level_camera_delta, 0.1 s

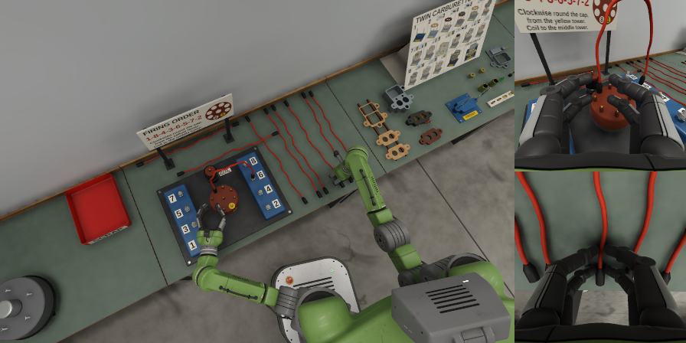R 407 1339 431, 0 100 0, 87 0 49, 6, tips 18 -9 147, 18 13 147, -18 13 147, -18 -15 147. L -138 1167 250, 1 17 98, 100 0 -1, 23, tips 18 19 146, 18 -19 147, -18 -19 147, -18 19 147. Base. Camera 1354, 3 95 32, 100 -3 0

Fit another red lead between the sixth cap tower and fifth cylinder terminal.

R500503499500500500494t500506500i500495500m500499500r500501500 L500500500t500500500i500500500m500499500r500500500 B500500500
